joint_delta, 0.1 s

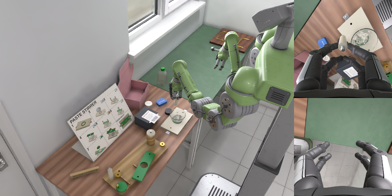R joints 45 -15 56 92 62 -150 89, 386 -501 269, 24 -24 -94, 27 -91 30, 66, tips 19 -41 147, 18 41 147, -18 41 147, -18 -41 146. L joints -37 23 29 54 135 126 131, 522 -134 162, 8 -5 -100, -74 66 -10, 18, tips 19 17 147, 18 -18 147, -18 -5 143, -18 7 143. Torso joints 781. Base. Camera -28 1017 1275, 41 -62 -67, -83 -56 0

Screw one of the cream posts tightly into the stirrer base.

R500500500500500500500499t500500500i500500500m500500500r500500500 L478515461481508495588485t500487495i500519493m500506497r500493497 B500500500
